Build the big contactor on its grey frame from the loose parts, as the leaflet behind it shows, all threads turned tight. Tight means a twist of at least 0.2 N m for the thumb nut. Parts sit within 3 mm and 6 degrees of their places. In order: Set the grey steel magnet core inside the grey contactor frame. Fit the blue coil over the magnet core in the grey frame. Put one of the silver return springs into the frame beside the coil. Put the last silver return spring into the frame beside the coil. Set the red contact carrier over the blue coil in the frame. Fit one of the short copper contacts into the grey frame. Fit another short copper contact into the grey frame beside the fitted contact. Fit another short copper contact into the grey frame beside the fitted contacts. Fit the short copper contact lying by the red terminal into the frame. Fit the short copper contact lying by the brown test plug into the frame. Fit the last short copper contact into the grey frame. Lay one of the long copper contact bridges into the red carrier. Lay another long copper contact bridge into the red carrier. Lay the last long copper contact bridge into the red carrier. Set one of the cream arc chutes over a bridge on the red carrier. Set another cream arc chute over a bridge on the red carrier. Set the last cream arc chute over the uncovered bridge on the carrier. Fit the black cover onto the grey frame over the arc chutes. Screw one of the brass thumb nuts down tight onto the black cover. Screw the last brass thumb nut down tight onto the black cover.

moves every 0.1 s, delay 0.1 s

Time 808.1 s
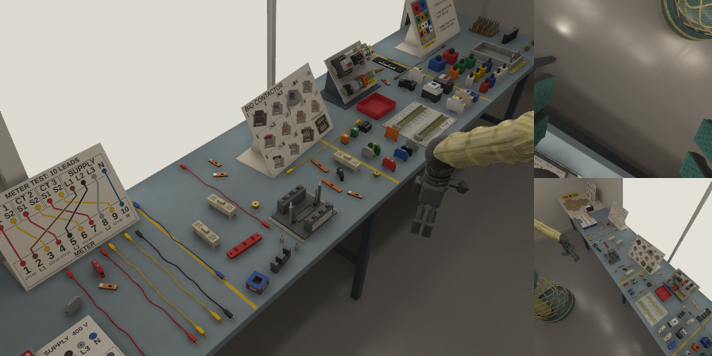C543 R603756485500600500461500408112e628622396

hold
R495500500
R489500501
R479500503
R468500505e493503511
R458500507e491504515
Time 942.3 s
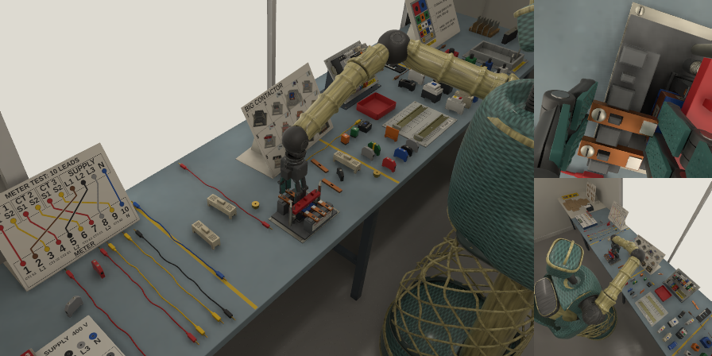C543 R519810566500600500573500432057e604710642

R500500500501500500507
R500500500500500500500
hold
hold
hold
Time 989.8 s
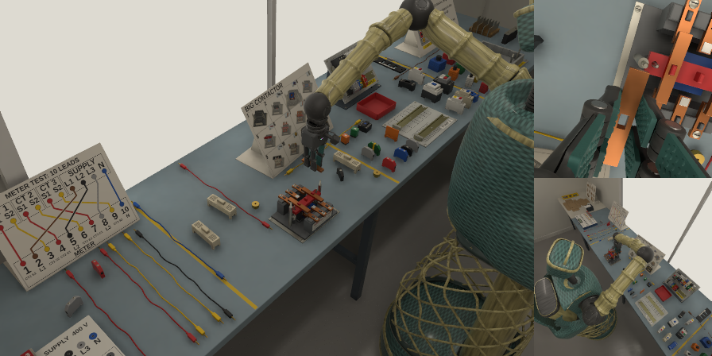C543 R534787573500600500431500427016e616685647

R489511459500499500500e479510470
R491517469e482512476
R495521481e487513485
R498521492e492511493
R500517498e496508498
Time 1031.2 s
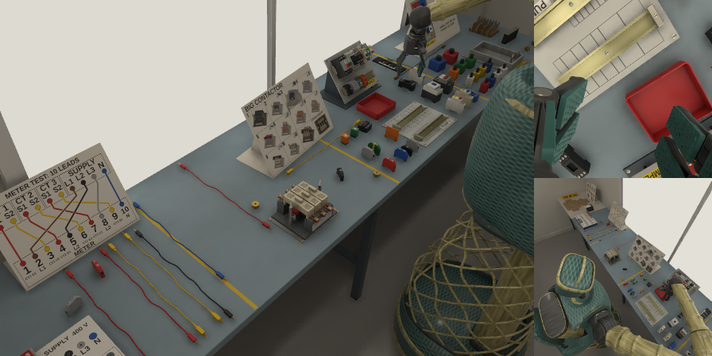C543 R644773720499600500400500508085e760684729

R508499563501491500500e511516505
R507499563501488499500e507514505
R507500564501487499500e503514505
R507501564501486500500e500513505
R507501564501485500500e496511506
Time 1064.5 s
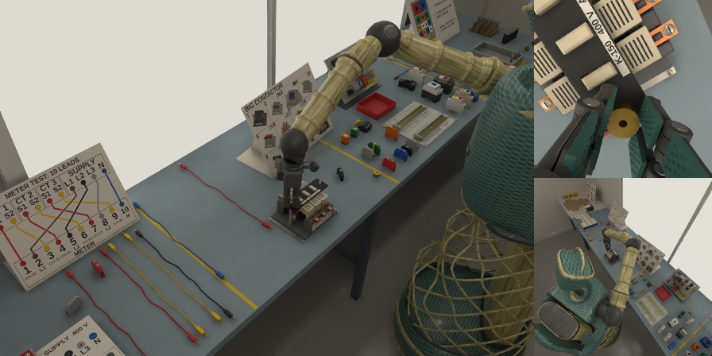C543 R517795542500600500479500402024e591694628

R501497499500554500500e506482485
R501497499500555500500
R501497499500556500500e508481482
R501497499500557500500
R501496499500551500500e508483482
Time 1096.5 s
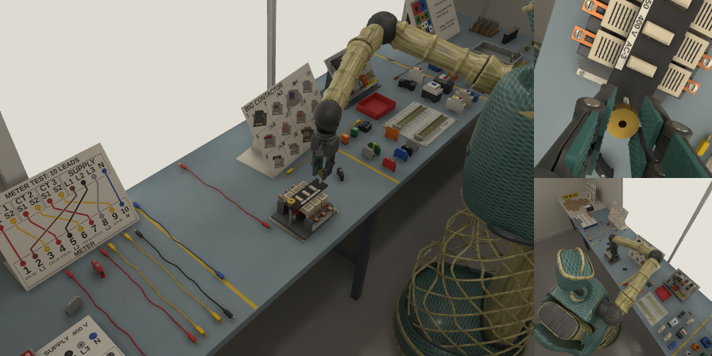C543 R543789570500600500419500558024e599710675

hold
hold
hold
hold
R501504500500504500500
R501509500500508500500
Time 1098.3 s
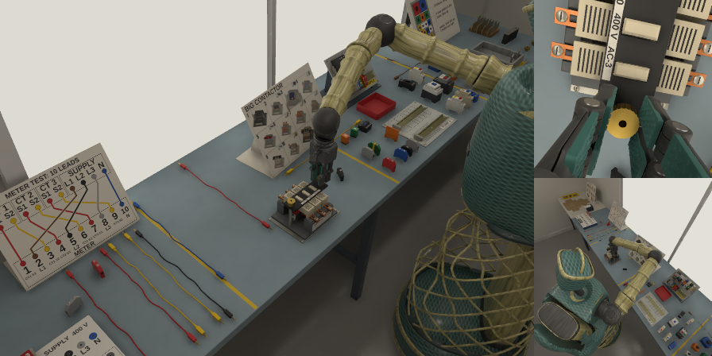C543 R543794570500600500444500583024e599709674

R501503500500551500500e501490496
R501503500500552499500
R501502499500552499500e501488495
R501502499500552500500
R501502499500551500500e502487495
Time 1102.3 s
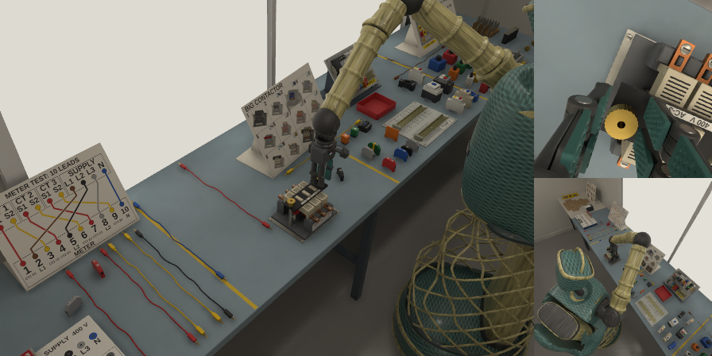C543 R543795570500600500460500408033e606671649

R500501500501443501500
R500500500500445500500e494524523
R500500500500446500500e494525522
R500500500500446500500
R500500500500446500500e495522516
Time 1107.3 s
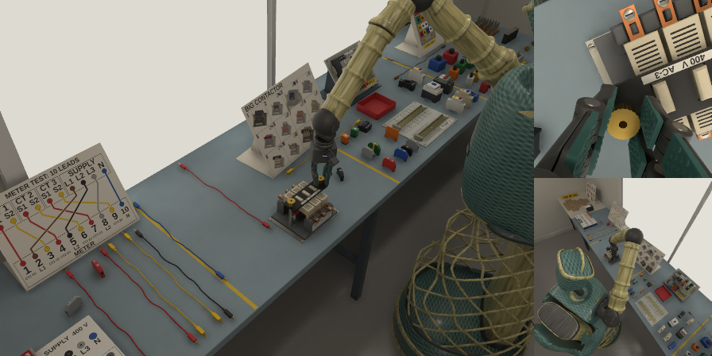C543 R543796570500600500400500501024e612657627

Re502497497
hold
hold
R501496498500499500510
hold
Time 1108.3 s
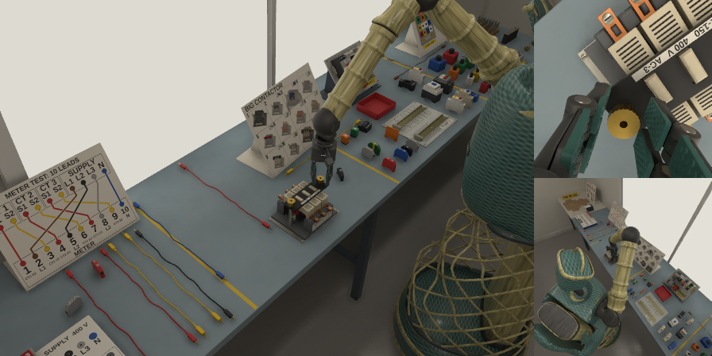C543 R543795570500600500400500509034e613657627

R500500500500461500500
R500501501500450500500e490519534
R500500501500445500500
R500500500500445500500e490523534
R500500500500445500500e491525532
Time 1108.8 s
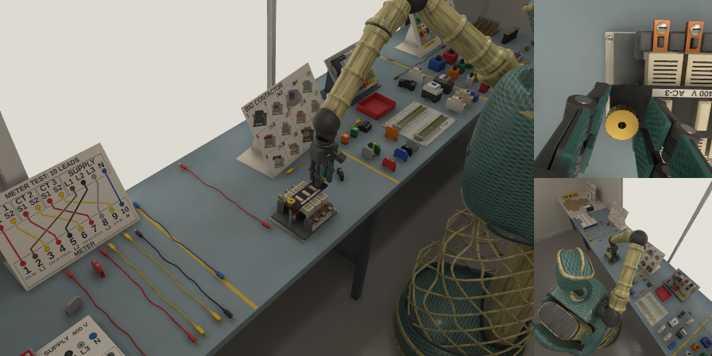C543 R543795570500600500427500432034e608667644

R500501500500445500500e491525529
R500501500500445500500e492525526
R500500500500445500500e493525524
R500501500501445501500e494524522
R500500500500445501500
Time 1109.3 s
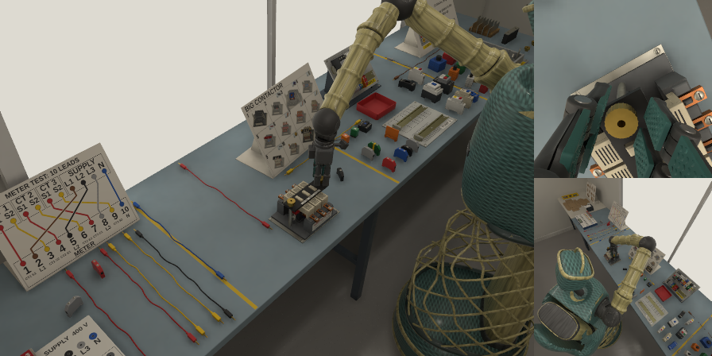C543 R543795570500600500522500403034e604680658

R500500500500445500500e495522517
R500500500501446500500e495523516
R500501500501447500500
R500501500500448500500e496520512
R501500500500448500500e496521513
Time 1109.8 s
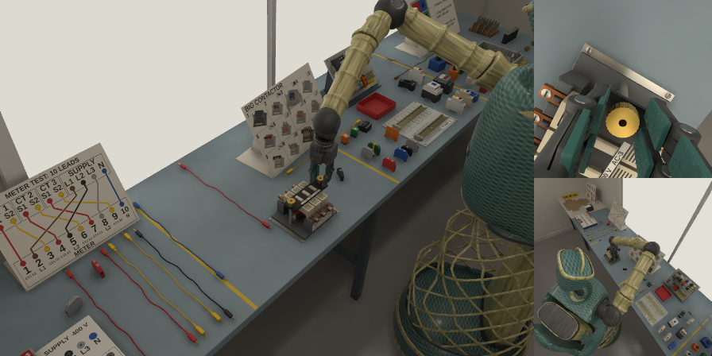C543 R543795570500600500595500468034e601691666

R501500500500447500500
R500500499500447500500e497517508
R500501499501447500500e497519508
R500500500500447500500
R500500500500447500500e498515507
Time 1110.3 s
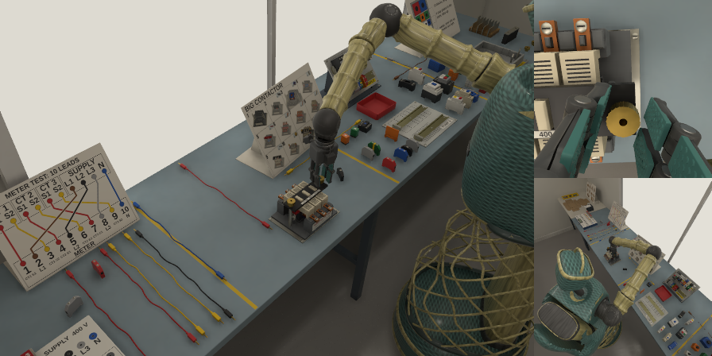C543 R543795570500600500578500563034e600701671

R500499500500448500500e498516507
R500501500500449500500e498515506
R500501500500452500500e498513504
R501500500500460500500
R500499500500470501486e499507502
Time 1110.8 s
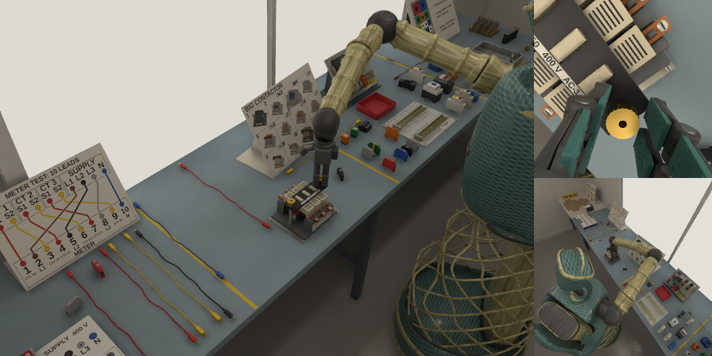C543 R543795570501600500495500600034e599708674

R500499500500484501500
hold
hold
R500500499500504499500
R500500499500516499495
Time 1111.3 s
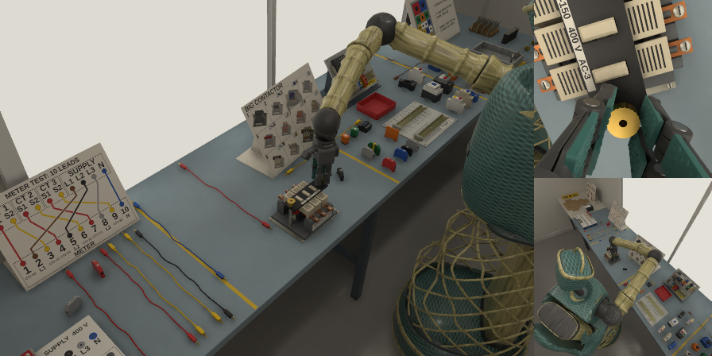C543 R543795570500600500476500597024e599709674

R500500499500529500500e501492497
R501500500500540500500e501492497
R501500500500548500500e501489495
R501500500500551500500e502487496
R501500500500551500500
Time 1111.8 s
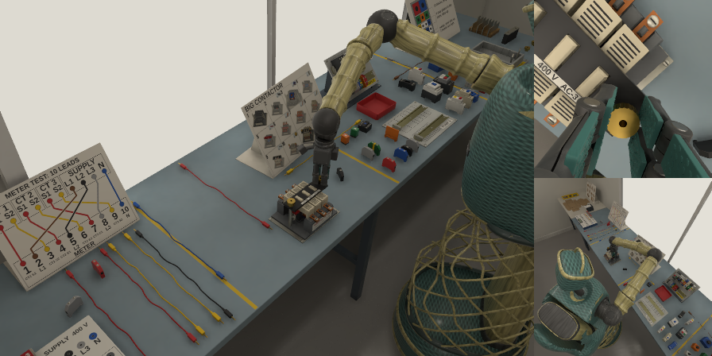C543 R543795570500600500542500591024e599704672

R500500499500551500500e502485493
R501500499500551500500
R501500499500552500500e502484492
R501500499500553500500
R501500499500553500500e503483490
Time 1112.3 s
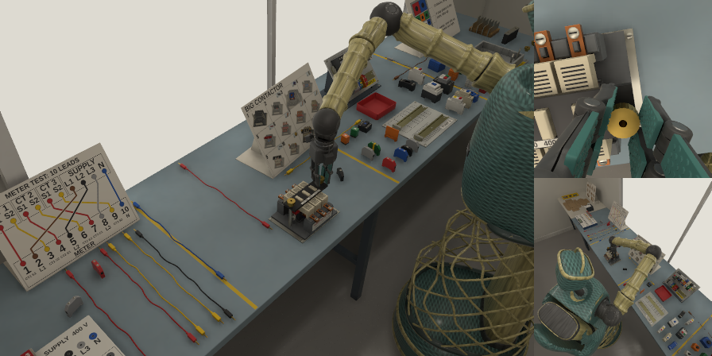C543 R543795570500600500599500516024e601694668

R501499499500553500500
R501499499500554500500e503481488
R501499499500554500500
R501499499500554500500e504479485
R501499499500553500500
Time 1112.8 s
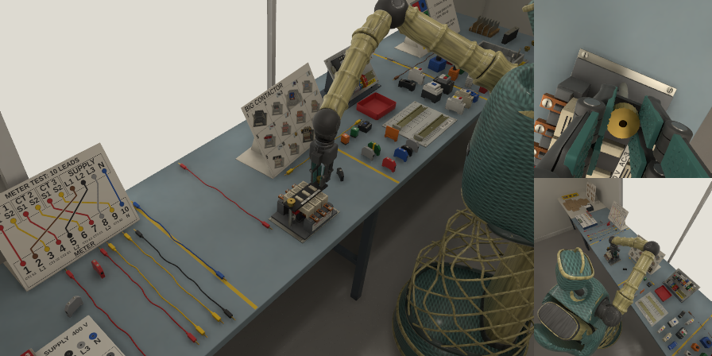C543 R543795570500600500566500425024e602684661

R501499499499554500500e506478482
R501499499500555500500
R501498499500556500500e507476477
R501498498500556500500
R501498498500556500500e508476473
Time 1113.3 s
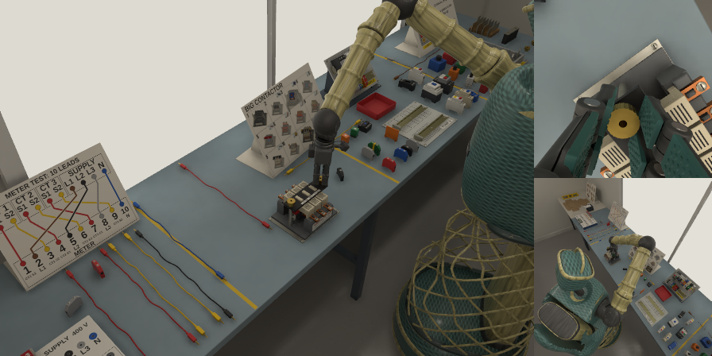C543 R543796570500600500469500405024e606671649

R501498498500556500500
R501498498499556500500
R501498498500556500500e510477466
R501497498500553500500
R501497498500544500500
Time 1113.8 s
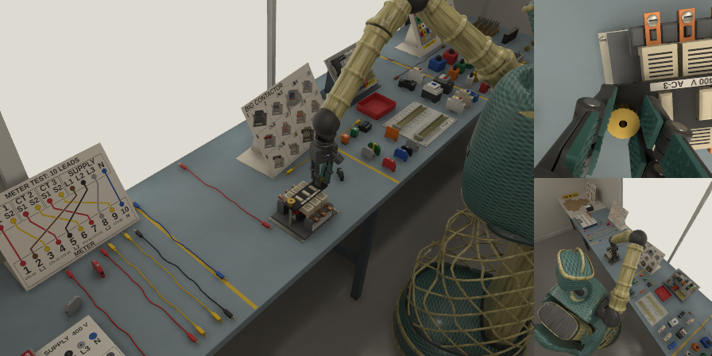C543 R543796570500600500402500480024e611659632

R501497498500531500500e507489479
R501497498500516500500
hold
hold
R501497498500499500510
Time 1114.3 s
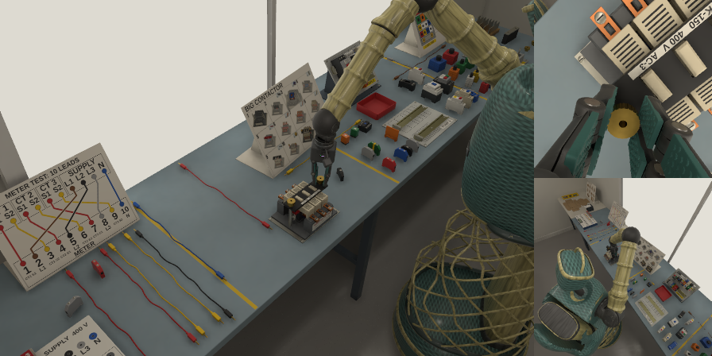C543 R543796570500600500402500519024e613657626

hold
hold
hold
hold
R500500500500490500500
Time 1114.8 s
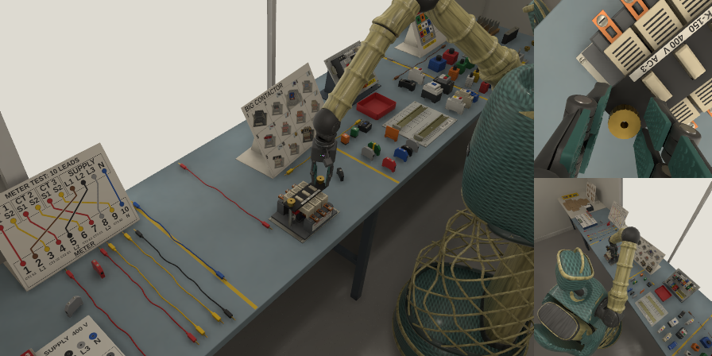C543 R543795570500600500402500519034e613656626

R500500500500477500500
R500500500500463500500e492513527
R500501501500452500500
R500501501500446500500e490522536
R500500500500444500500
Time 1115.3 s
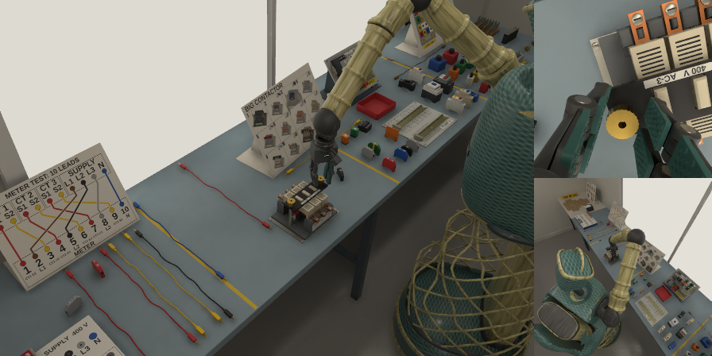C543 R543795570500600500409500458034e609664640

R500500500500444500500e490525532
R500500500500444500500e491526530
R500501500500444500500e492526527
R500501500501444500500e492525524
R500500500501444500500
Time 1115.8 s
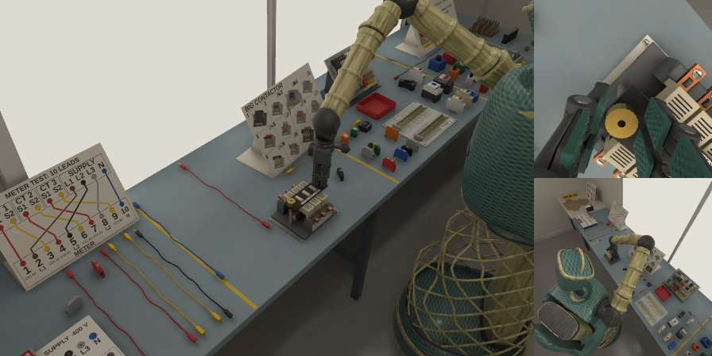C543 R543795570500600500493500400034e604678655

R500500500500445500500e494523518
R500501500500447500500e495524519
R500501500500447500500
R500500500500446500500e496521514
R500500499500446500500
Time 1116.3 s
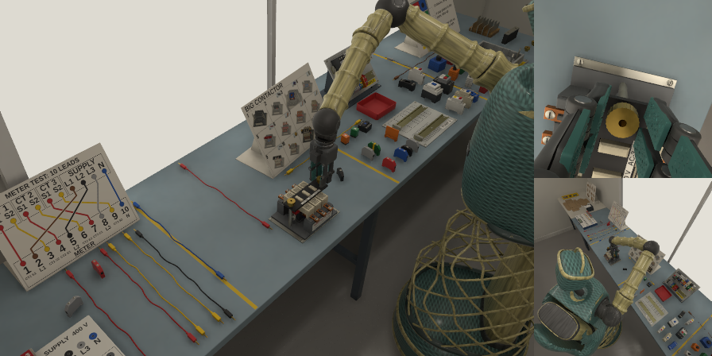C543 R543795570500600500582500443034e601689665

R501501500500447500500e497520513
R500500500500448500500e497519511
R500500500500449500500e497518509
R500500500500449500500e497517508
R500500499500449501500e498515508
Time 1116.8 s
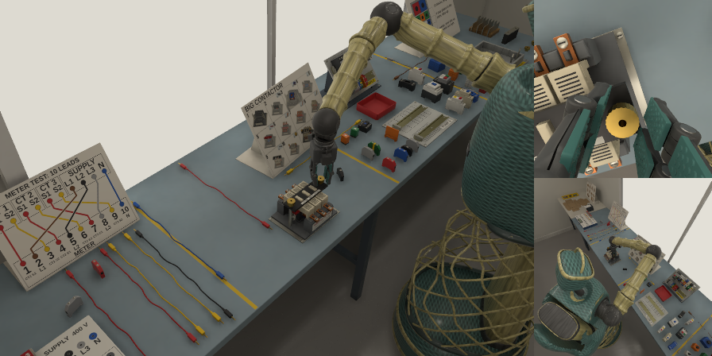C543 R543795570500600500593500537034e600699670

R501501500500449501500e498515507
R500500500501449500500e498514505
R500500500501449500500
R500500499500449500500e498513504
R501500500500454500500
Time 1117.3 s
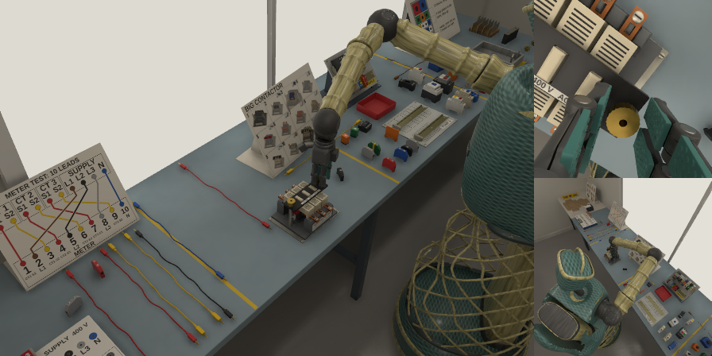C543 R543795570500600500522500598034e599707673

R500500500500462500486e499511504
R500500500500475500500
hold
R500500499500498500500
hold
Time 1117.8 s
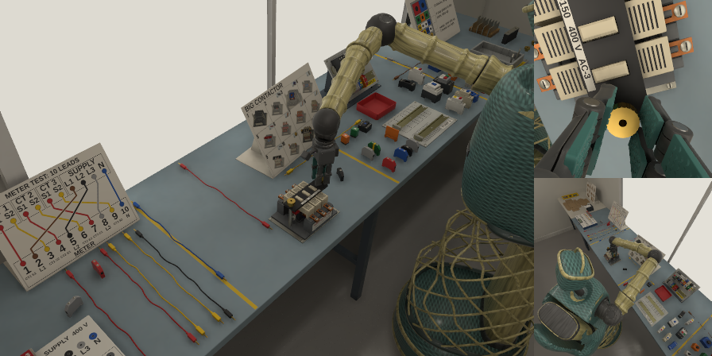C543 R543795570500600500474500597024e599710674

R500500499500508500495
R500500499500521500500e500496498
R501500499500534500500
R500500500500545500500e501490496
R500500500500550500500
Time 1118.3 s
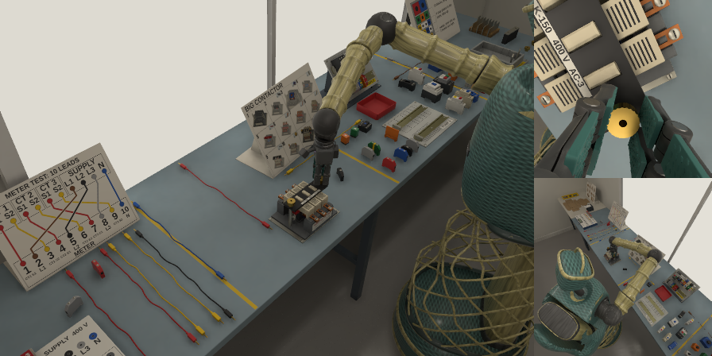C543 R543795570500600500511500599024e599706673

R500500500500551500500e501487494
R500500499500551500500e501488495
R500499499500551500500
R500499499500551500500e503484494
R501499499500552500500
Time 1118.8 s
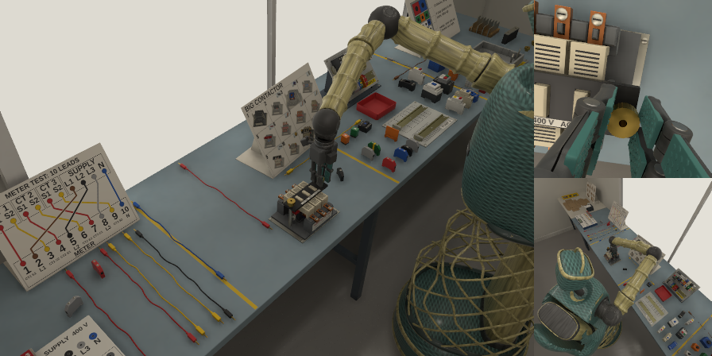C543 R543795570500600500588500547024e600699670

R501499500500553500500e503483492
R501499499500554500500
R501499499500554500500e503482489
R501499499500553500500
R501499499500554500500e504480488
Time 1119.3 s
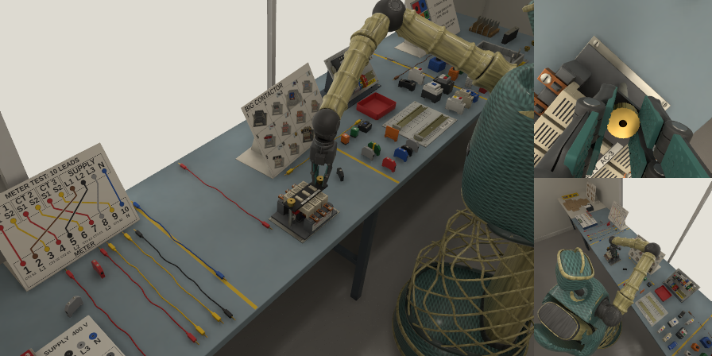C543 R543795570500600500587500451024e602689664

R501498499500554500500
R501498499500553500500e505478484
R501498499500554500500
R501498499500556500500e507476480
R501498499500556500500
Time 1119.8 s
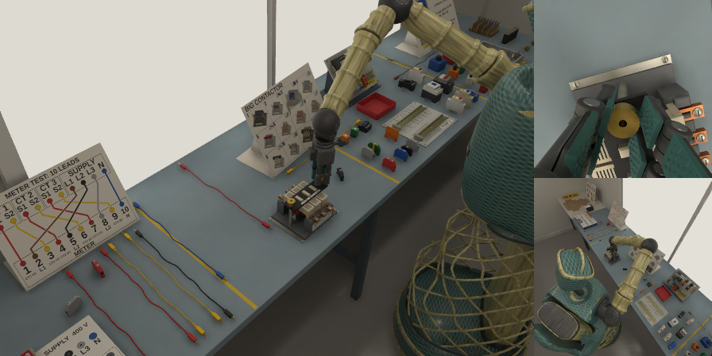C543 R543796570500600500504500400024e604677655

R501498499500556500500e508476476
R501498498500556500500
R501497498500556500500e509475470
R501497498500556500500
R501497498500556500500e510477466
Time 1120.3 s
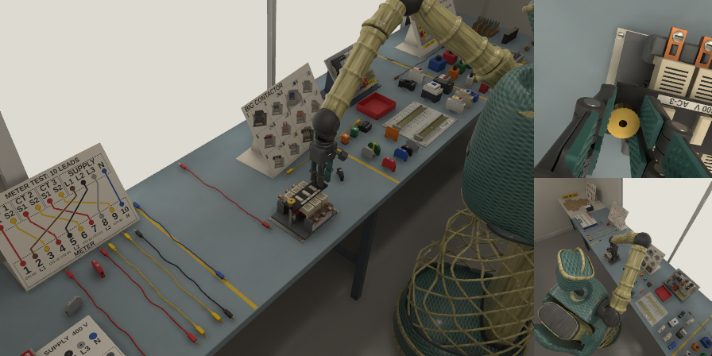C543 R543796570500600500414500448024e609664639

R501497498500550500500
R501497498500539500500
R501497498500524500500e506491484
R501497498500510500500
hold
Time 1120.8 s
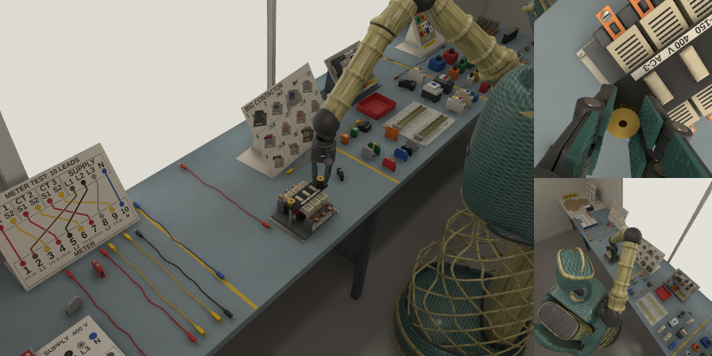C543 R543796570500600500401500517024e612658628

hold
R501497498500500500510
R501497498500500500509
hold
hold
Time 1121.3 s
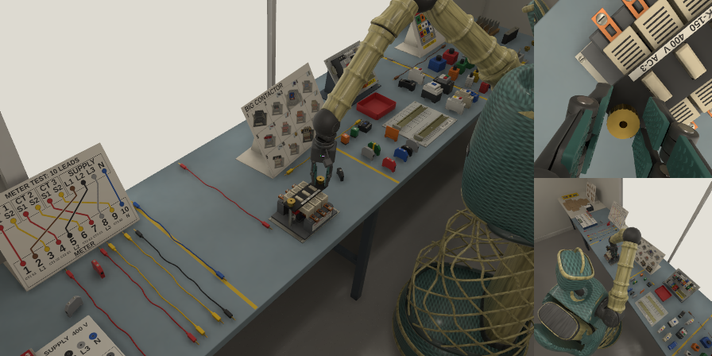C543 R543795570500600501402500518033e612657627

R500500501500496500500
R500500500500485500500
R500500500500472500500e493511521
R500500500500458500500
R500500501500448500500e490521534
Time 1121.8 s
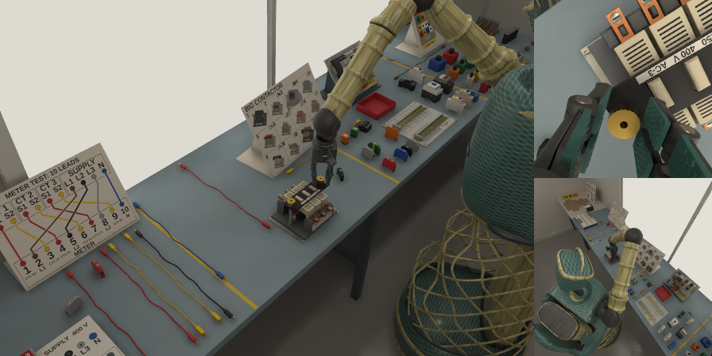C543 R543795570500600500401500487033e610661635

R500500500500445500500
R500501500500444500500e490525533
R500501500500444500500e490526531
R500501500500444500500e491526528
R500500500501444500500e493525524
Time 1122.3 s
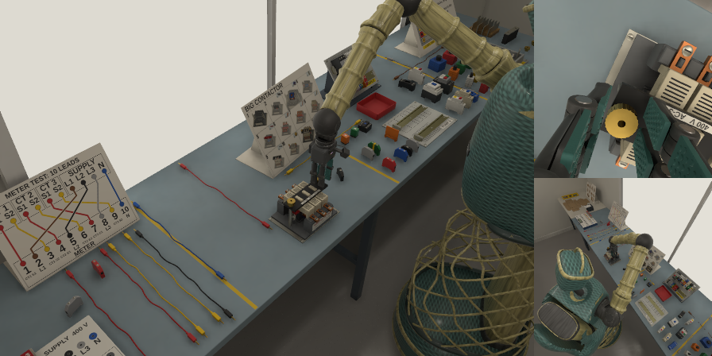C543 R543795570500600500462500408033e605674653

R500500500501444500500
R500500500500445500500e494524520
R500500500500446500500e494524519
R500501500500446500500
R500501499500446500500e496521514
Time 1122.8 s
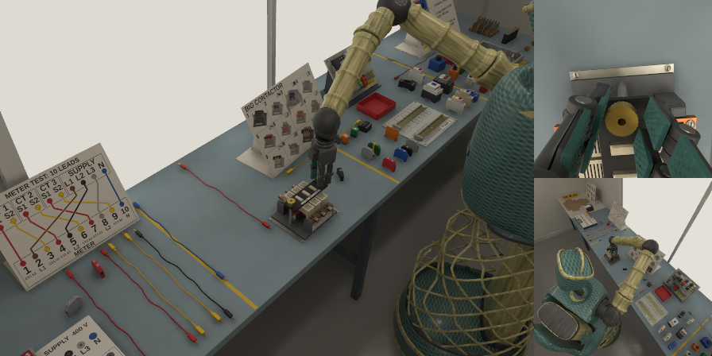C543 R543795570500600500561500420033e602687663

R501500499501446500500e496522514
R501500500501447500500
R500500500500447500500e497518510
R500500499500448500500
R500501500500449500500e497518509
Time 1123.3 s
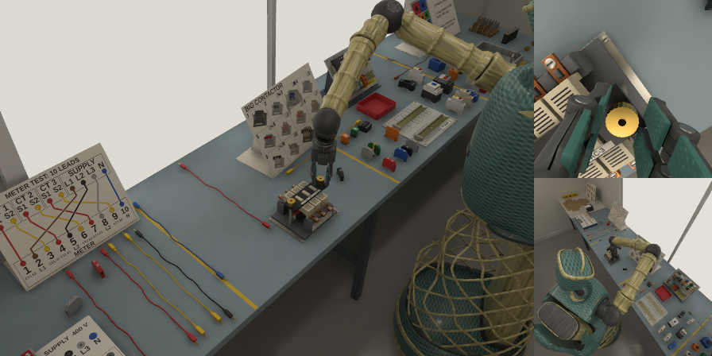C543 R543795570500600500600500509033e600697669

R500500500500449500500
R500501501500449500500e498516508
R500500500500449500500e498516507
R501500500500449500500e498516506
R500500499500449500500e499513505
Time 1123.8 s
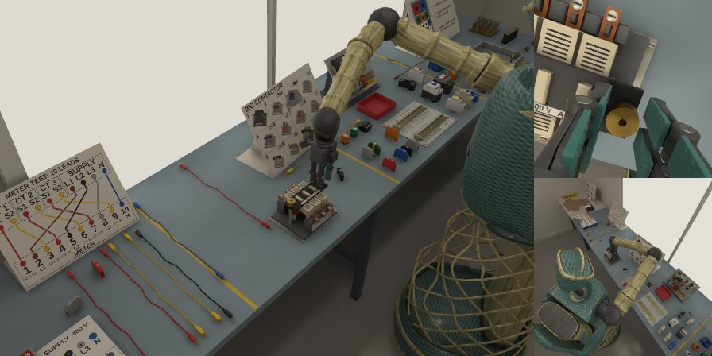C543 R543795570500600500549500587033e599706673

R500500500500450500500e498514504
R500500500500457500500
R500500500500467500485e499507502
R501500499500481500500
hold
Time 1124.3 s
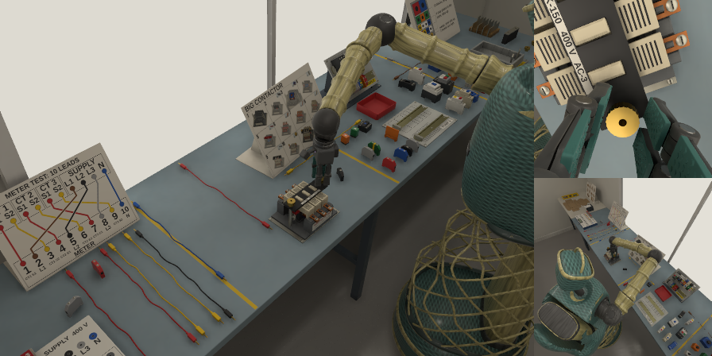C543 R543795570501600500474500597027e598711674

hold
R500500499500503500500
R500500499500513500493
R500500499500526500500e500496498
R500500499500539500500
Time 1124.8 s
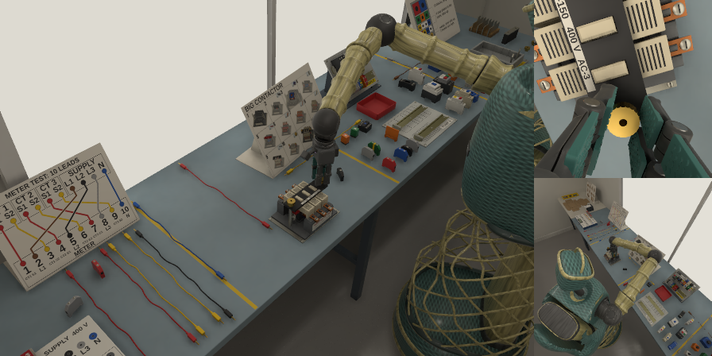C543 R543795570500600500485500599024e599709674

R500499500500547500500e501489496
R500499500500550500500e502488496
R500499500500551500500e502487495
R500499500500551500500e502485494
R500499500500551500500e502485494
